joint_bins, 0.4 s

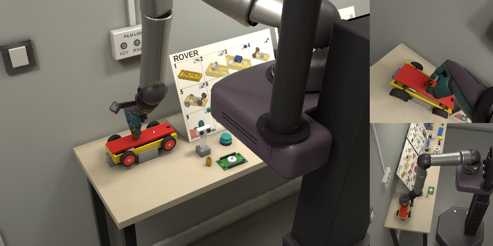R joints -26 78 -3 93 29 -28 -3, 539 179 90, 0 0 -100, 100 0 0, 5, tips 14 32 125, 16 59 126, 6 45 70, -10 42 62, -21 40 57. Torso joints 936. Base. Camera -474 589 884, 71 -41 -57, -51 -86 -1

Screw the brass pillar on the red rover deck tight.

128 128 128 128 128 128 128 35 124 114 131 128 140 131 128 128 128 128 128 128 128 128 128 128 128 128 128
